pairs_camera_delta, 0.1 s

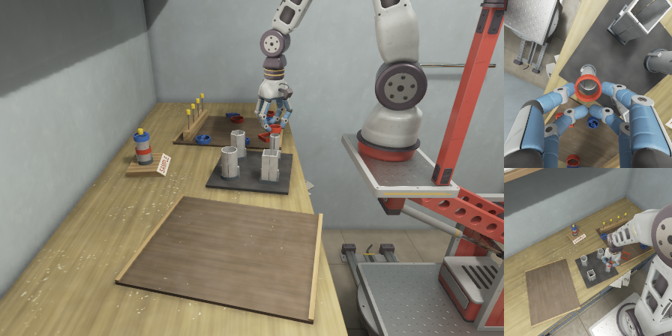R 66 -140 1095, -1 88 48, -86 24 -45, 34, tips 18 -24 146, 18 25 147, -18 9 142, -18 -8 141. Base. Camera 531, 1 -88 -48

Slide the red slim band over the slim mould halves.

position x=+0 y=+10 z=+4 grip=-15 thumb thumb_x=+0 thumb_y=+13 thumb_z=-4 index index_x=+0 index_y=-19 index_z=-6 middle middle_x=+0 middle_y=-1 middle_z=+0 ring ring_x=+0 ring_y=+1 ring_z=+0 | base forward=+0 left=+0 turn_left=+0.0
